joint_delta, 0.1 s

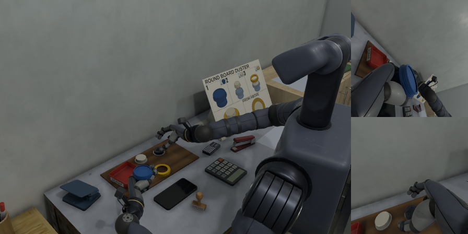R joints 40 49 -63 99 -4 -53 135, 648 -249 834, 62 42 -66, 65 -75 12, 66, tips 15 6 124, 23 87 125, 7 87 125, -10 40 66, -21 39 59. L joints 13 15 -16 90 107 -55 22, 504 16 923, -29 -94 20, -93 32 15, 0, tips 15 -45 121, 24 -57 123, 5 -43 119, -10 -44 56, -22 -42 51. Torso joints 662. Camera -23 788 1678, 43 -75 -50, -86 -51 1

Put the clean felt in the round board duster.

R534374491464483300510499t500500500i500500500m500500500r500500500l500500500 L499500500500500500499500t496489496i498506498m500506495r500501500l500500500 T501
